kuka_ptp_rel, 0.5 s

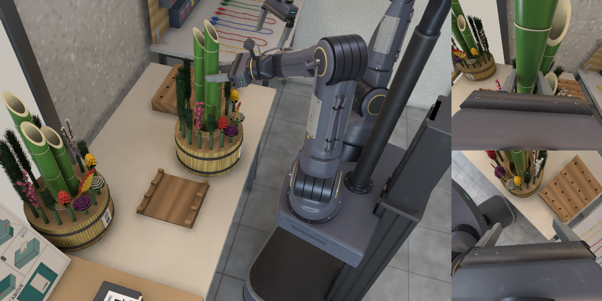R joints -45 7 -43 91 1 77 -65, 429 -206 422, 13 28 -95, 91 -41 0, 110. L joints -77 27 -35 118 -90 55 125, 482 58 406, 90 29 -34, 32 -95 3, 41. Torso joints 526. Base. Camera -61 873 1142, 34 -58 -74, -84 -54 3

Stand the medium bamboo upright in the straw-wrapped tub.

L: PTP_REL {A1 1.00, A2 2.54, A3 0.26, A4 1.46, A5 -2.21, A6 -0.94, A7 4.78}
L: GRIP(29.9)
